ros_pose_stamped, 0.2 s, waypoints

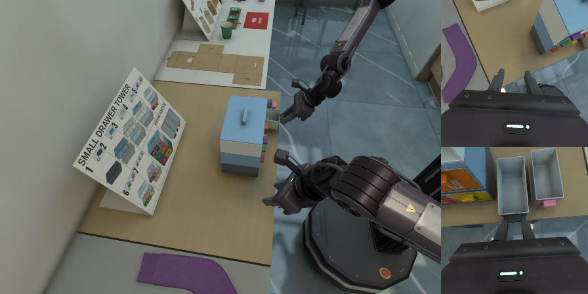R 486 -165 56, 57 0 -82, 0 -100 0, 27. L 526 257 215, 44 -24 -87, -48 -88 0, 44. Base. Camera 584 577 812, 13 -59 -79, -98 -17 -4
right_pose: {position: {x: 0.4861, y: -0.1648, z: 0.0561}, orientation: {x: -0.954, y: 0.002, z: -0.299, w: 0.001}}
right_gripper: {position: 0.0269}
left_pose: {position: {x: 0.5264, y: 0.2575, z: 0.2154}, orientation: {x: 0.936, y: -0.239, z: 0.252, w: 0.064}}
left_gripper: {position: 0.0440}
base: {forward: 0.0000, left: 0.0000, turn_left: 0.000}

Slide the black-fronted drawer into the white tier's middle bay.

right_pose: {position: {x: 0.4346, y: -0.1648, z: 0.0777}, orientation: {x: -0.953, y: -0.002, z: -0.303, w: 0.002}}
right_gripper: {position: 0.0009}
left_pose: {position: {x: 0.5256, y: 0.2571, z: 0.2160}, orientation: {x: 0.936, y: -0.239, z: 0.252, w: 0.063}}
base: {forward: 0.0000, left: -0.0001, turn_left: 0.000}
